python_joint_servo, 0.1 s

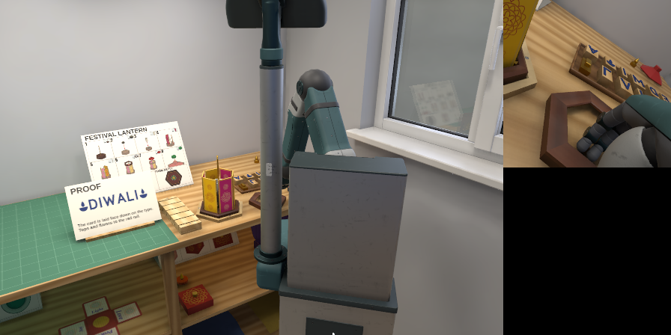R joints -33 29 129 -17 9, 464 281 16, -1 11 -99, 90 43 4, 35, tips 15 21 124, 21 71 125, 4 72 125. Torso joints 568. Base. Camera -910 1 729, 90 23 -37, 24 -97 -1
arm.servo_j([-0.567, 0.504, 2.248, -0.305, 0.159])
arm.gripper.move(0.035)
arm.move_thumb(0.015, 0.021, 0.124)
arm.move_index(0.021, 0.071, 0.125)
arm.move_middle(0.004, 0.072, 0.125)
torso.move(0.568)
base.move(0.000, 0.000, 0.000)

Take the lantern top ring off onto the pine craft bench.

arm.gripper.move(0.039)
arm.move_thumb(0.016, 0.020, 0.124)
arm.move_index(0.021, 0.074, 0.125)
arm.move_middle(0.004, 0.073, 0.125)
